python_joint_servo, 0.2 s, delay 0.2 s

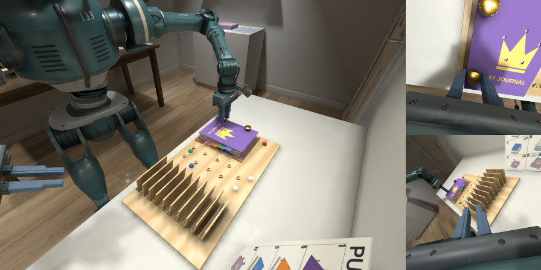R joints 72 78 -86 120 -41 33 -42, 415 -164 236, 26 87 -42, 80 -43 -41, 12. L joints 28 86 -51 117 77 -72 41, 329 400 68, -1 -1 -100, 16 -99 1, 30. Torso joints 388. Base. Camera 777 -105 522, -59 50 -63, 66 75 -2
right.servo_j([1.253, 1.363, -1.497, 2.086, -0.709, 0.582, -0.741])
right.gripper.move(0.012)
left.servo_j([0.490, 1.495, -0.886, 2.041, 1.338, -1.251, 0.712])
left.gripper.move(0.030)
torso.move(0.388)
base.move(0.000, 0.000, 0.000)

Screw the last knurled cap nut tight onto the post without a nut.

left.servo_j([0.467, 1.496, -0.863, 2.042, 1.338, -1.250, 1.545])
